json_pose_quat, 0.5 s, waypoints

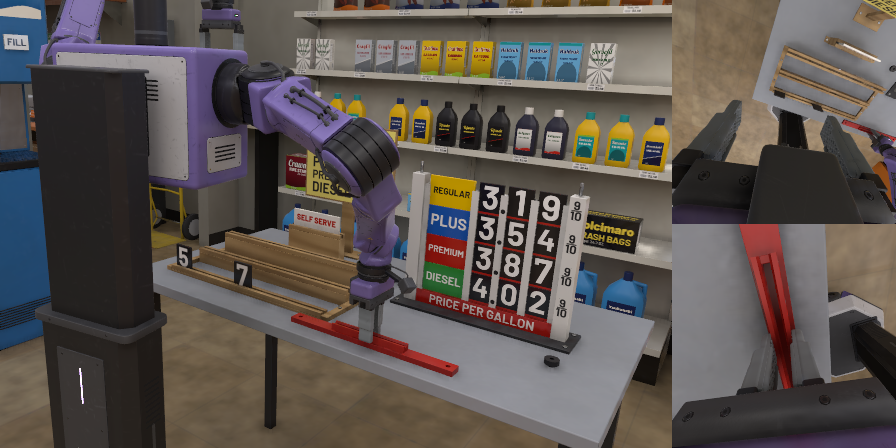R 189 -422 26, 0 0 -100, -98 18 0, 20. L 530 180 564, 0 0 -100, 0 -100 0, 94. Base. Camera -872 -810 558, 88 39 -26, 42 -91 4
{"right": {"position": [0.189, -0.422, 0.026], "rotation": [0.001, -0.640, 0.768, 0.001], "gripper": 0.020}, "left": {"position": [0.530, 0.180, 0.564], "rotation": [0.000, -1.000, 0.000, 0.000], "gripper": 0.094}, "base": [0.000, 0.000, 0.000]}

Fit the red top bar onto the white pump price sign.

{"right": {"position": [0.194, -0.427, 0.110], "rotation": [0.001, -0.638, 0.770, 0.001], "gripper": 0.010}, "base": [0.000, 0.000, 0.001]}
